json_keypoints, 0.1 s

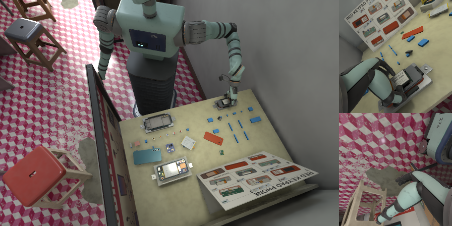R 185 -491 469, 81 -51 -27, 3 50 -87, 81, tips 13 -10 103, 18 89 104, 3 90 105. L 230 514 852, 8 -13 -99, -89 -46 -1, 18, tips 14 -19 91, 14 -60 91, 5 -37 54. Base. Camera 800 199 1759, -42 -2 -91, -17 98 6
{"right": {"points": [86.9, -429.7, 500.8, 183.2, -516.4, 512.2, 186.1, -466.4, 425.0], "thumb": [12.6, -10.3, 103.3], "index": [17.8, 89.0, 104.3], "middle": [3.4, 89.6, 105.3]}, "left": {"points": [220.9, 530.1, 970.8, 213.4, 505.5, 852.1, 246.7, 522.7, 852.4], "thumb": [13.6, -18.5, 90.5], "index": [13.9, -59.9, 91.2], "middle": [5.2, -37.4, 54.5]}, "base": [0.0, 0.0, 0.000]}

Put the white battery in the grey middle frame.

{"right": {"points": [87.2, -429.5, 501.0, 183.5, -516.3, 512.3, 186.3, -466.2, 425.1]}, "left": {"points": [220.0, 529.7, 966.3, 220.1, 507.8, 847.8, 239.8, 518.2, 848.0], "thumb": [13.6, -22.0, 89.4], "index": [14.0, -56.2, 90.1], "middle": [5.3, -36.9, 54.7]}, "base": [-0.1, -0.1, 0.000]}
